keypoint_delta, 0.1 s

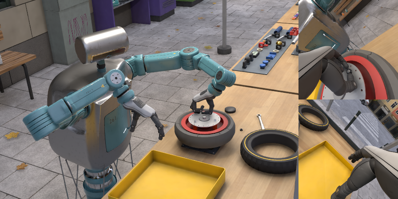R -68 755 1282, 0 100 0, 89 0 -45, 96, tips 15 -12 123, 21 106 124, 4 106 125. L 170 905 1657, -1 100 -1, 95 0 -31, 9, tips 17 -30 106, 18 -64 107, 6 -43 74. Base. Camera 1020, -3 44 90, 100 8 0

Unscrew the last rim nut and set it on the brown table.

R500499499500501501500501501t500500500i500500500 L499499500501500491504500514t500500500i500500500m500500500 B500500500
